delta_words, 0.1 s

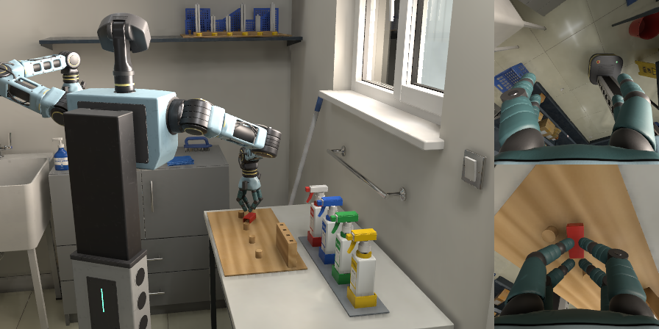R 7 772 2021, 0 100 -1, 90 0 -44, 5, tips 18 -11 131, 19 11 131, -19 11 131, -19 -10 131. L -689 405 2082, 0 100 0, 95 0 -31, 112, tips 19 66 131, 19 -66 131, -19 -66 131, -19 66 131. Base. Camera 840, 0 28 96, 100 0 0

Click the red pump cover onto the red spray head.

R down 2 away 2 ccw 1 close 1t500499500i500500500m500500500r500500500 L near 1 tipaway 0
